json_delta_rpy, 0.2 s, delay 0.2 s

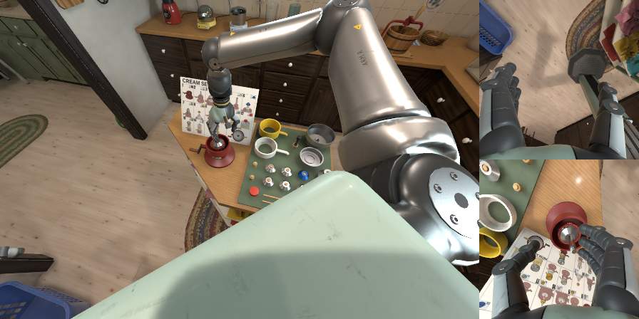R 561 -201 222, 0 2 -100, 13 99 2, 64, tips 0 -41 145, 23 39 146, 0 40 147, -23 40 147. L 348 439 364, 0 0 -100, 0 -100 0, 126, tips 0 76 145, 23 -74 147, 0 -74 147, -23 -74 147. Base. Head -29 57. Camera 116 -31 738, 47 -26 -84, -48 -88 0

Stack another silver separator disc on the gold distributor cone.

{"right": {"position": {"x": -35.0, "y": -17.6, "z": -24.7}, "rotation": {"roll": -0.2, "pitch": 0.1, "yaw": 0.9}}}
